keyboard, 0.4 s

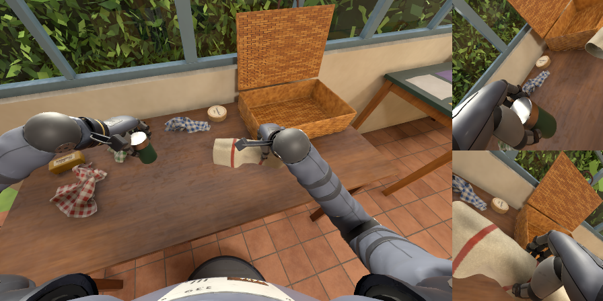R 122 452 368, 1 98 18, 0 -18 98, 53, tips 16 8 124, 21 76 126, 4 75 126, -13 72 121, -28 70 109. L -258 401 338, 4 99 14, -25 14 -96, 48, tips 15 -14 124, 21 -77 125, 4 -77 126, -13 -70 122, -27 -72 109. Base. Head 0 52. Camera 664, 0 79 62, 100 0 0

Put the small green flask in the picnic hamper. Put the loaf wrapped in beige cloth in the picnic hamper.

R> x15 L> x15 B 0 0 -0.3
